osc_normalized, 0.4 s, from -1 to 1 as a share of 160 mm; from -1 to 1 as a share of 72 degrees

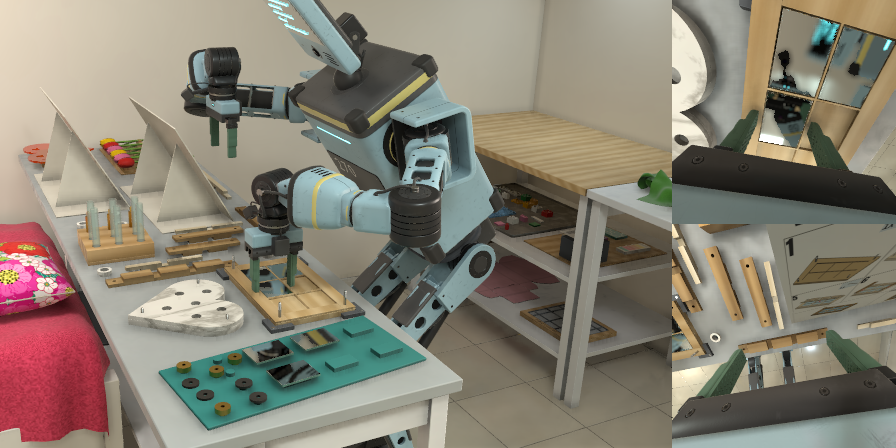R 397 -171 213, 0 0 -100, 0 -100 0, 110. L 446 255 29, 1 0 -100, -100 1 -1, 68. Base. Camera 1070 1692 727, -44 -83 -34, -89 46 3

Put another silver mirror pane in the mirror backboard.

[0.000, 0.000, 0.000, 0.000, 0.000, 0.000, -1.00, 0.000, -0.001, 0.028, -0.003, 0.002, 0.000, -0.28, 0.000, 0.000, 0.000]
